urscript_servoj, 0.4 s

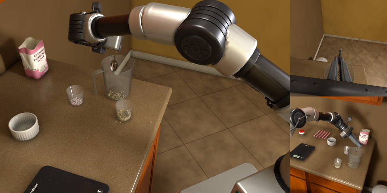R joints -46 57 -18 58 -40 64 99, 689 243 203, 55 -56 -62, -71 -71 1, 7. Torso joints 287. Camera -127 546 728, 66 -35 -66, -43 -90 5
servoj([-0.8022, 0.9905, -0.3173, 1.0183, -0.7068, 1.1206, 1.7294])
rq_move(242)
set_torso([0.287])

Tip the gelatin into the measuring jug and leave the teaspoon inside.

servoj([-0.7221, 0.9964, -0.2355, 1.0798, -0.6053, 1.0262, 1.6955])
rq_move(255)
